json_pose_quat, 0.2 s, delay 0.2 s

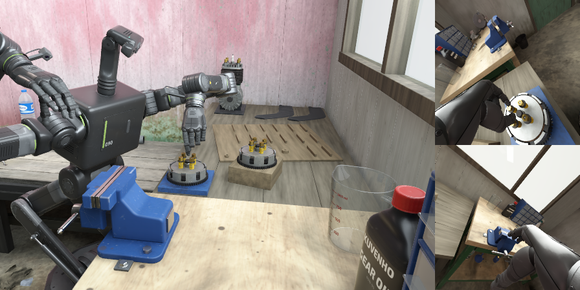R 329 -377 303, 35 0 -94, 94 1 35, 96, tips 15 -12 123, 21 106 124, 4 106 125, -13 107 122, -28 104 102. L 444 -5 124, 0 0 -100, -50 87 1, 8, tips 16 -30 124, 16 -63 125, 7 -43 69, -10 -41 62, -21 -40 55. Base. Camera 1056 -906 541, -46 82 -34, 87 50 2
{"right": {"position": [0.329, -0.377, 0.303], "rotation": [0.124, 0.694, 0.698, 0.124], "gripper": 0.096, "thumb": [0.015, -0.012, 0.123], "index": [0.021, 0.106, 0.124], "middle": [0.004, 0.106, 0.125], "ring": [-0.013, 0.107, 0.122], "little": [-0.028, 0.104, 0.102]}, "left": {"position": [0.444, -0.005, 0.124], "rotation": [0.002, 0.258, -0.966, -0.002], "gripper": 0.008, "thumb": [0.016, -0.030, 0.124], "index": [0.016, -0.063, 0.125], "middle": [0.007, -0.043, 0.069], "ring": [-0.010, -0.041, 0.062], "little": [-0.021, -0.040, 0.055]}, "base": [0.000, 0.000, 0.000]}

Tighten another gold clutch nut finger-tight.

{"left": {"position": [0.420, 0.005, 0.124], "rotation": [0.001, 0.557, -0.831, -0.001], "thumb": [0.015, -0.030, 0.124], "middle": [0.006, -0.043, 0.072], "ring": [-0.010, -0.041, 0.065], "little": [-0.022, -0.040, 0.058]}}
